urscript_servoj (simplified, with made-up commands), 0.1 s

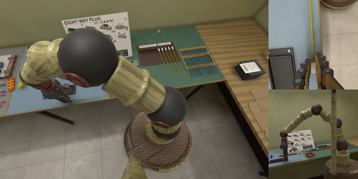R joints -44 14 28 87 0 50 -25, 451 411 40, 0 0 -100, -94 35 0, 9. Torso joints 29. Base. Camera 30 168 736, 37 -21 -91, -47 -88 1
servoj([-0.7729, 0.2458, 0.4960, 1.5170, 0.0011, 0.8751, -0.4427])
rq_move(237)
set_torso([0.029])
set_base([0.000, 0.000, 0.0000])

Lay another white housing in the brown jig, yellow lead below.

servoj([-0.7699, 0.2024, 0.4594, 1.5168, 0.0010, 0.9574, -0.4368])
rq_move(240)
